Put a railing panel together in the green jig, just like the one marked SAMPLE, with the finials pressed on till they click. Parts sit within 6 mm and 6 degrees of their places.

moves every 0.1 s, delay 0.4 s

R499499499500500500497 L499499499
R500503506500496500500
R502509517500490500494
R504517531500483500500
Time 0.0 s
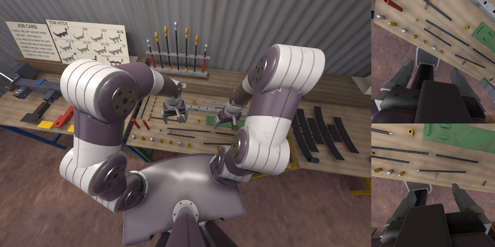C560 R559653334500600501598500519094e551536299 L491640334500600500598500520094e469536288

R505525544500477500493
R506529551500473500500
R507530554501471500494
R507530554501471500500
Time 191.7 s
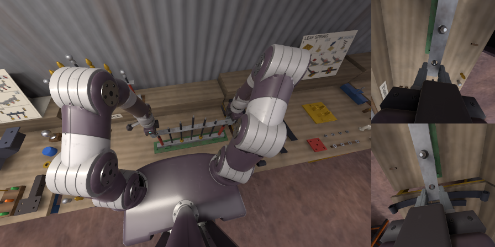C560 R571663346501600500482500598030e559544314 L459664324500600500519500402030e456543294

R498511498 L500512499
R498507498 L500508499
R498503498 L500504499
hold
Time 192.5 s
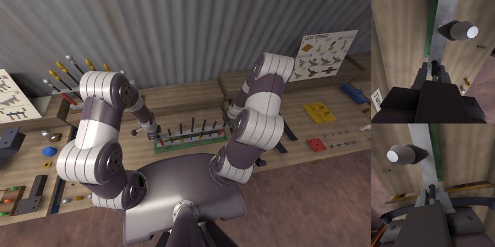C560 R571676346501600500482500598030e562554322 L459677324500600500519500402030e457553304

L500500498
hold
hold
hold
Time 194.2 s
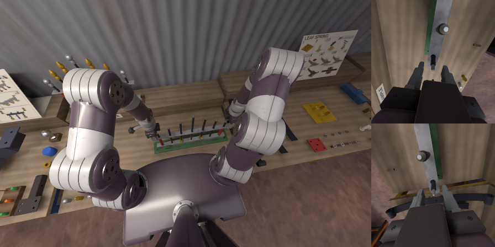C560 R570666345501600500482500598046e560548316 L459667323499600500519500402046e456547297

R495499487 L499499486
hold
hold
hold
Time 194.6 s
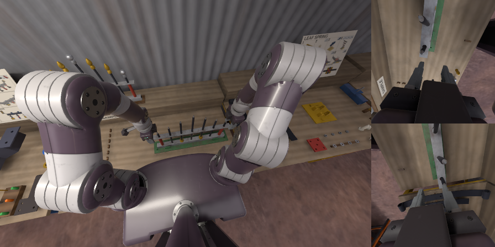C560 R567655337501600501482499598046e556538305 L458656315500600501519501402046e455537284

R500499499
B493498500
B482495499
B469491499
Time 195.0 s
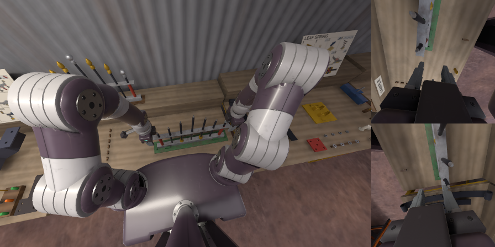C560 R566655334500600500482500598046e555537302 L458656312500600500519500402046e455536282

B457487499
B448484499
B442483498
L500499500 B439482498
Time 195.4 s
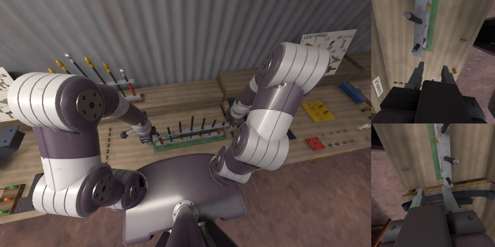C561 R567655333501600500482501598046e556537302 L458657311500600499519500402046e455536281

B439482498
B443483498
B450485498
B459487499
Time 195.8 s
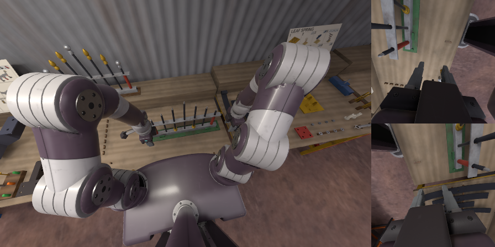C560 R567655334500600500482500598046e554537305 L458656312499600500519500402046e453536285

B469491499
B482495499
hold
hold
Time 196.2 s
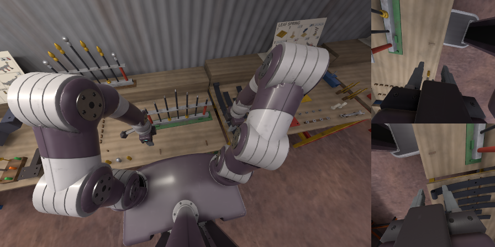C560 R566655335500600500482500598046e554537306 L457656313499600500519501402046e453536285

hold
hold
hold
L491502496502493500500
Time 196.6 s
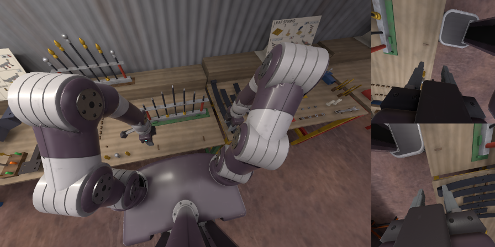C560 R566655335500600500482500598046e555537304 L457656313499600500519500402046e454536283

L480507496503485500500
L469511496505477499500
L463514495506471499500
L458515493506468500500
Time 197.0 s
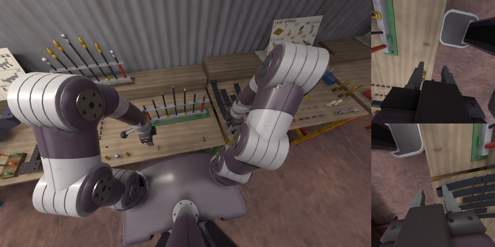C560 R566655334500600500482500598046e555537303 L457656312499600500520500402046e455536282

L456515492507466501500
L454516492507465502500
L452516492507465501500e468513509
L448517490508466501500e463514509
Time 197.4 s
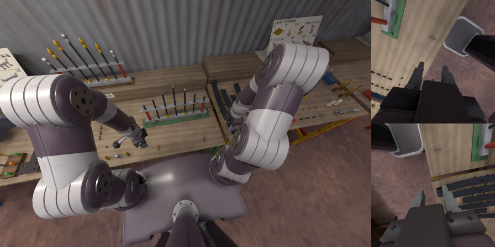C560 R567655334500600500482500598046e556537302 L445662310500600507553506415046e449538283

L448517490508466502500
L447517491508465503500
L446517490508465504500
L444518489509465504500
